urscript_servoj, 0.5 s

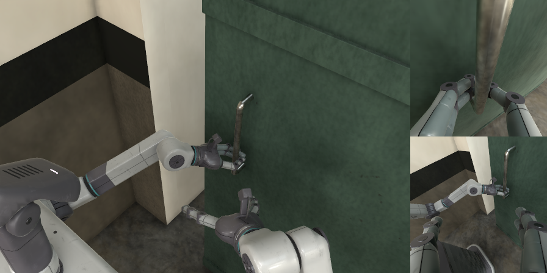R joints 33 42 -5 140 -98 85 -75, 362 -94 1262, 41 73 -55, 78 -59 -19, 126, tips 0 -75 146, 12 74 147, -12 74 147. L joints 25 21 -22 94 -141 41 -101, 675 71 1021, 79 -47 -40, -51 -86 0, 0, tips 0 8 145, 12 3 143, -12 1 144. Torso joints 340. Camera -39 -384 2014, 52 44 -73, 65 -76 0
servoj([0.5815, 0.7291, -0.0938, 2.4353, -1.7179, 1.4837, -1.3165]) # right
rq_move(0) # right
set_thumb([0.000, -0.075, 0.146]) # right
set_index([0.012, 0.074, 0.147]) # right
set_middle([-0.012, 0.074, 0.147]) # right
servoj([0.4322, 0.3729, -0.3802, 1.6460, -2.4582, 0.7162, -1.7647]) # left
rq_move(255) # left
set_thumb([0.000, 0.008, 0.145]) # left
set_index([0.012, 0.003, 0.143]) # left
set_middle([-0.012, 0.001, 0.144]) # left
set_torso([0.340])

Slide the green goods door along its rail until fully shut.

servoj([0.5901, 0.7280, -0.1004, 2.4344, -1.7208, 1.4858, -1.3108]) # right
servoj([0.3831, 0.4988, -0.3060, 1.6560, -2.2969, 0.6929, -1.8452]) # left
set_thumb([0.000, -0.018, 0.130]) # left
set_index([0.012, 0.014, 0.136]) # left
set_middle([-0.012, 0.013, 0.137]) # left
